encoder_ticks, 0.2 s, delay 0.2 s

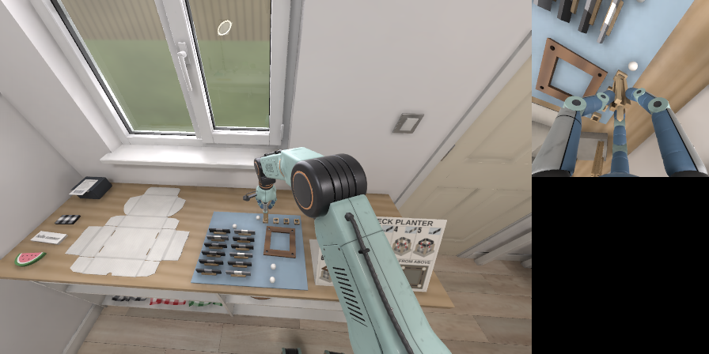R joints -23 49 73 -4 51 25, 554 246 123, 1 0 -100, 100 1 1, 20, tips 0 -17 147, 17 8 151, -17 8 151. Torso joints 284. Base. Camera 55 215 790, 73 5 -69, 6 -100 0
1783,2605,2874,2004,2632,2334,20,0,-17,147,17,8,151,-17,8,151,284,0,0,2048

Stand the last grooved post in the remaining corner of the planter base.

1822,2519,2940,2007,2652,2436,5,0,-13,145,5,4,147,-6,5,147,284,0,0,2048
